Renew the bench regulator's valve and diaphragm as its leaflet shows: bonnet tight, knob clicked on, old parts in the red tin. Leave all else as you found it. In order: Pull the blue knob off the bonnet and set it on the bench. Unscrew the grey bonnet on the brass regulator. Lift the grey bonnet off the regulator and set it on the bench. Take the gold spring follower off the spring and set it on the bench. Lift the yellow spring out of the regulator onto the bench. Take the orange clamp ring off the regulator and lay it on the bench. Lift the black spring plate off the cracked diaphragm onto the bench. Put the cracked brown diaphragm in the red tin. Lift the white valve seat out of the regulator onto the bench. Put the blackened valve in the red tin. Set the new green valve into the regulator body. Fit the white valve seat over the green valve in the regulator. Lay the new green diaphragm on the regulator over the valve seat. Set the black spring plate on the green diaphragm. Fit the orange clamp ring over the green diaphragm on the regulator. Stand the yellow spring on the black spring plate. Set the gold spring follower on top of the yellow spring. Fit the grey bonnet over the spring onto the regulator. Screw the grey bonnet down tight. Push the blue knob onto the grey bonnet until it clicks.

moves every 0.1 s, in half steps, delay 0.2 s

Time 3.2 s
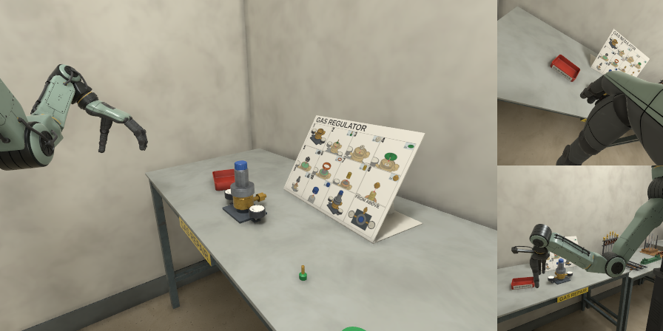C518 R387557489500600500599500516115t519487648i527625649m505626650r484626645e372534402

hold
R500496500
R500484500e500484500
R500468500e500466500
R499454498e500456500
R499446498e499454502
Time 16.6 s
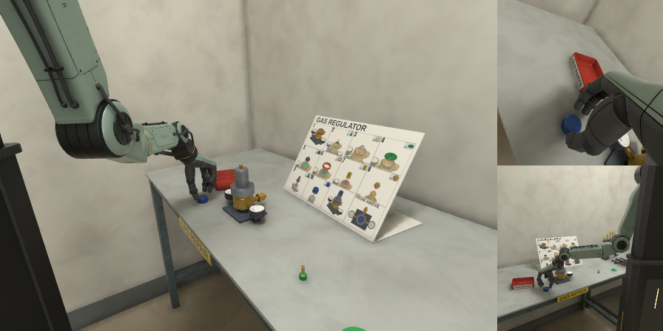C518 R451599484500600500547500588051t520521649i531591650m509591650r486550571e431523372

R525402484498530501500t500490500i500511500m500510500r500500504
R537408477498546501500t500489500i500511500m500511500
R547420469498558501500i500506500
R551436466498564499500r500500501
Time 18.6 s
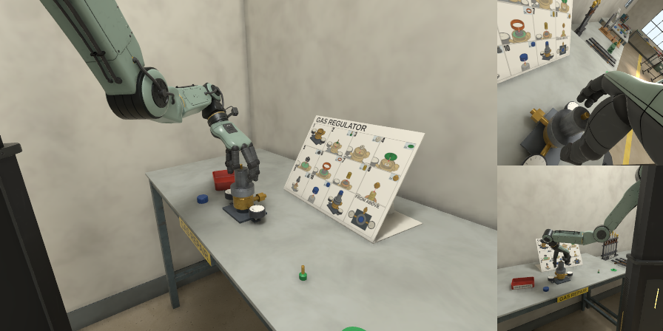C518 R488579460500600500560500420089t519502649i531610650m509610650r486548580e442510398

R500534500501530502500
R500524500500522500500
R500512500500512500500
hold
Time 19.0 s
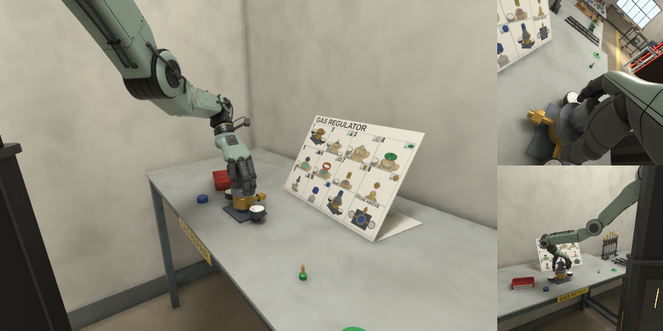C518 R488587460500600500539500408089t519502649i531610650m509610650r486548580e447502409

hold
hold
Rt500503500i500498500m500498500
Rt500506500i500494500m500494500
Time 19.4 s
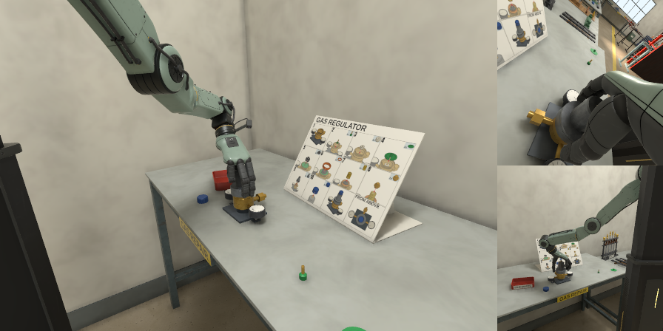C518 R488588460500600500534500406089t519502649i531610650m509610650r486548580e448499411

Rt500509500i500491500m500491500
Rt500510500i500490500m500490500
Rt500511500i500490500m500490500
Rt500499500i499499500m500494500
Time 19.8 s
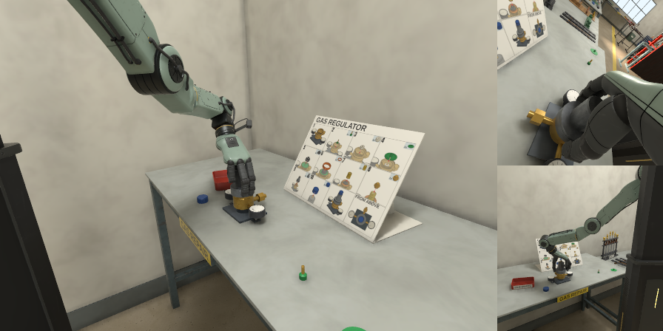C518 R488588460500600500534500406075t520509649i531602650m509603650r486548580e448499411

R500500500t501522498i499490499m499491498r500500498
Rt503545490i498478497m499481495r500500496
R500500500t506562481i497469495m499472492
R501500498500490500500r500500496
R503500497500478500500t506562479i497466493m499469491r500500497
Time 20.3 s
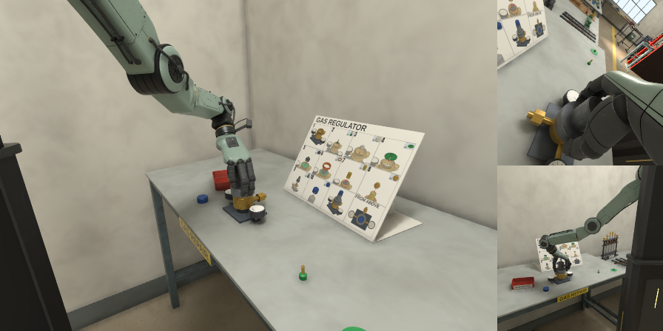C518 R488588460500600500534500406068t520512648i531599650m508599649r486548578e448499411

R503500497500464500500m500470491r500500497
R504500499500450500500t503562478r500501497
R504502499499436498500t502560480i498468494m501473492r500501497
R504502499499424498500t501555483i498470495m501475493r500501497
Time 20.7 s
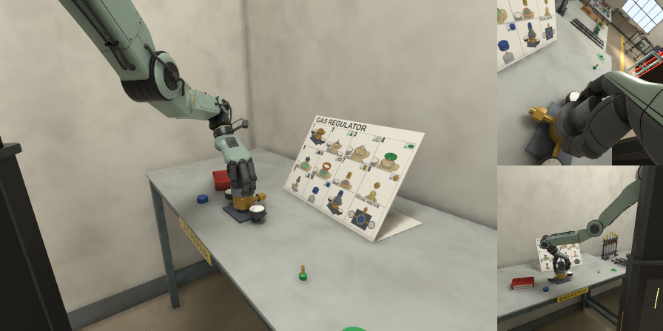C518 R488588460500600500544500410067t522513649i530599650m506597649r486548574e446504406

R504502499500420500500t501551486i499473496m501477494r500501497
R502502499502420499500t502547488i498475496m500478494
R502502499501420498500t502544490i498478497m500480495r500501498
R502500499501420498500t503541491i498479497m500481496r500502499
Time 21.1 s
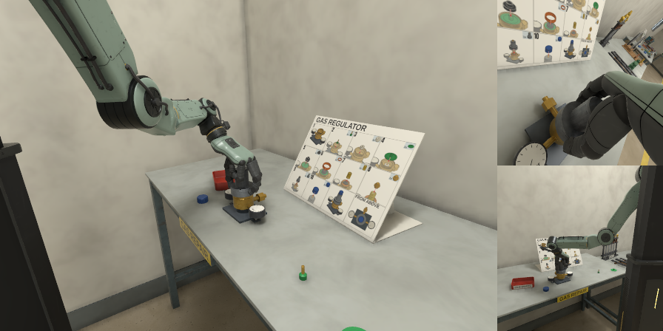C518 R488588460499600500586501448067t519512649i531599650m508598650r486550569e439515390

R502500499500424500500t503540492i498480497m500482496
R502500499500426500500
R502500499502430499500t504545490i497477497m500479495
R502500499502436499500t504549487i497475496m500477494
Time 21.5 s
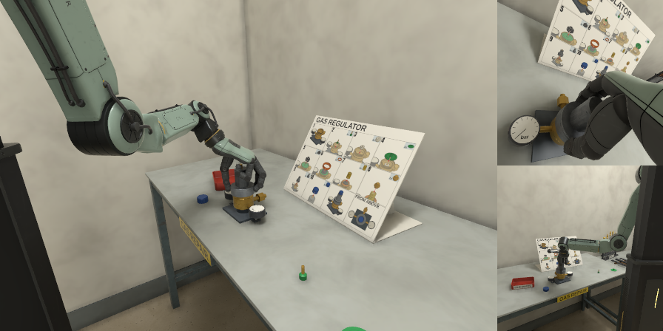C518 R488588460500600499600500498067t518512649i532599650m508598650r486552567e435523372

R502500499502440499500t505554484i497473495m500475493
R500500500502444499500t505556483i497471495m499474493
R500500500502448501500t505557483
R500500500501450502500t505556484
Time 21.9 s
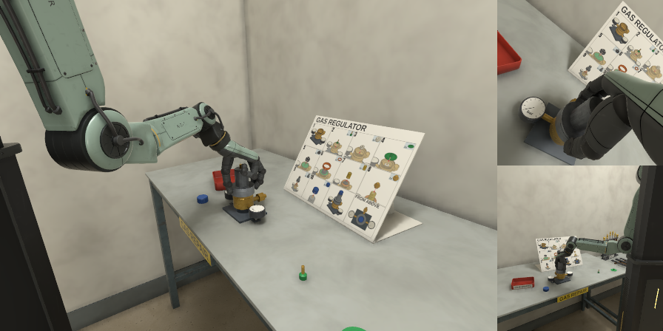C518 R489588460500600499586500551067t518512649i531598650m508598650r486552568e433525361

R500500500500452500500t506554484i497472495
R500500500500454500500t505552486i498473496m500476494
R500500500500454500500t505549487i498474496m500477494
R500500500500452500500t505548488i498475496m500478494
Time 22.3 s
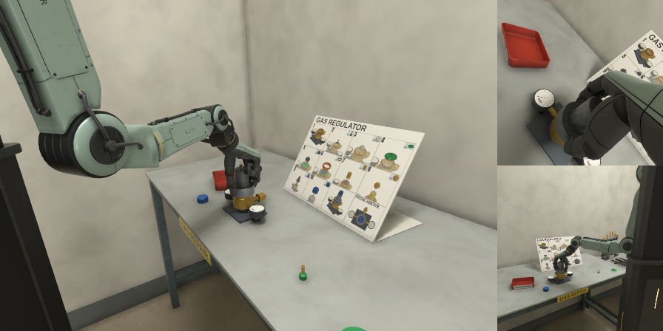C518 R488588460500600500560500580067t518512649i531599650m507598650r486552568e434526357

R500500500501452502500t505547489i497476496
R500500500501452502500t505546489m500478495
R500500500500448500500m500479495
R500500500500444500500
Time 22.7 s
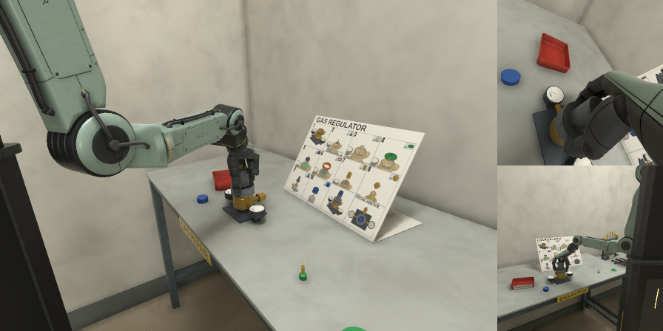C518 R489588460500600500528500596067t518512649i531599650m508598650r486552568e436525358

R500500500500440500500t504548488i498475496m500478494
R500500500500436500500t505549487i498474496m500477494
R500500500500432500500
R498500501500428500500
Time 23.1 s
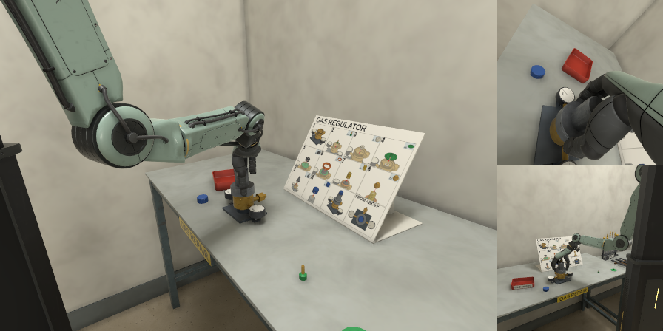C518 R488588460500600500486500599067t519512649i531599650m507598650r486552568e443523364

R498500499498424501500
R499500498498420501500
R499500498500420500500
R498498499500424500500
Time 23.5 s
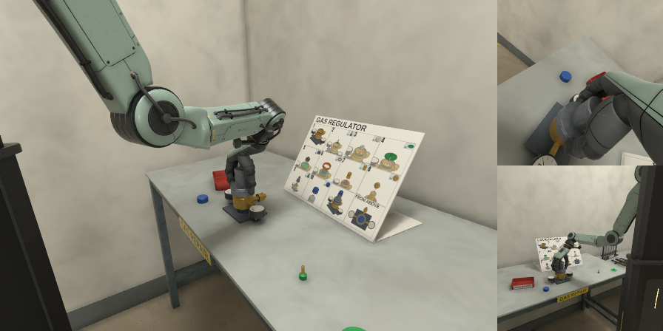C518 R488588460501600500437500577067t519512649i531599650m507598650r486552568e455518376

R498498499498430501500
R499500498498434501500
R499498498500448500500
R498498499500474500500
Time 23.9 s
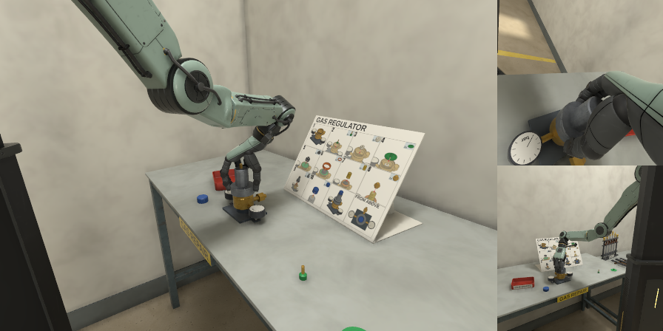C518 R488588460500600500405500530067t518512649i531599650m507598650r486552568e466506392

hold
hold
Rt504539492i498480497m500482496
Rt501515499i499492500m500493499
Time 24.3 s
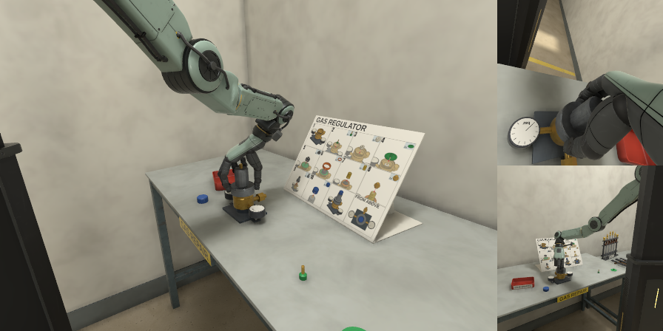C518 R488588460500600500400500506067t519512649i531599650m507598650r486552568e470499400

R499500498t500499500i500501500m500500501
R499500498500504500500m500501500
R501500498500512500500i500501500
R501500498500522500500t501501500i500501500m500501499
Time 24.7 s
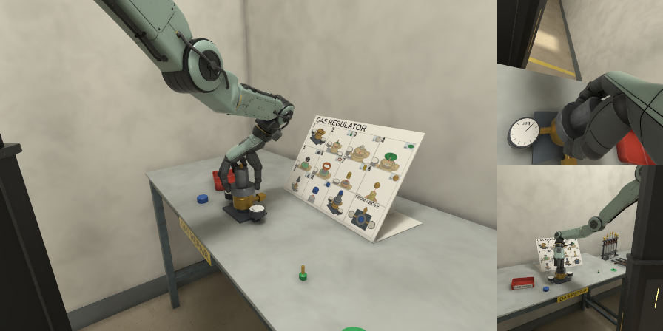C518 R488588460500600500400500506069t518511649i531599650m507598650r486552568e470499400

R500498500500538500500t501499500i500503500m500502500
R500498500500554500500t501495500i500507500m500506500r500499503
R500496500500564500500t501493500i500508500m501509500r500499506
R500494500500570500500t501496500i500505500m501506500r500499506
